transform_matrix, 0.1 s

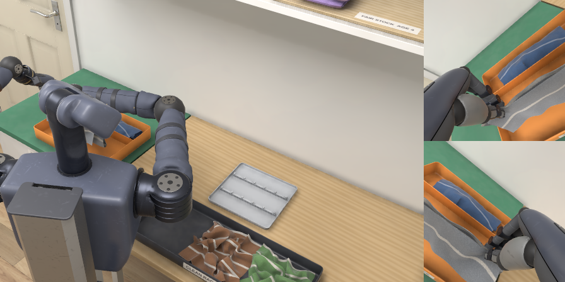R 554 136 178, 8 8 -99, 94 -34 5, 0, tips 15 39 125, 21 50 126, 3 49 125, -13 47 122, -28 49 109. L 654 330 178, 4 -2 -100, -87 49 -5, 0, tips 16 -40 126, 22 -53 126, 9 -51 127, -12 -47 121, -28 -49 109. Camera -744 -371 1183, 78 5 -62, 10 -99 5
right matrix: 0.332 0.940 0.081 0.554 0.938 -0.338 0.080 0.136 0.103 0.050 -0.993 0.178; gripper: 0.000; thumb: 0.015 0.039 0.125; index: 0.021 0.050 0.126; middle: 0.003 0.049 0.125; ring: -0.013 0.047 0.122; little: -0.028 0.049 0.109
left matrix: -0.493 -0.869 0.044 0.654 -0.870 0.493 -0.022 0.330 -0.002 -0.049 -0.999 0.178; gripper: 0.000; thumb: 0.016 -0.040 0.126; index: 0.022 -0.053 0.126; middle: 0.009 -0.051 0.127; ring: -0.012 -0.047 0.121; little: -0.028 -0.049 0.109

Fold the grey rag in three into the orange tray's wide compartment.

right matrix: 0.332 0.940 0.082 0.561 0.938 -0.338 0.080 0.134 0.103 0.050 -0.993 0.169; thumb: 0.019 0.075 0.107; index: 0.019 0.030 0.116; middle: 0.005 0.039 0.120
left matrix: -0.493 -0.869 0.044 0.661 -0.870 0.493 -0.022 0.328 -0.003 -0.049 -0.999 0.170; thumb: 0.019 -0.080 0.107; index: 0.019 -0.031 0.117; middle: 0.005 -0.038 0.120
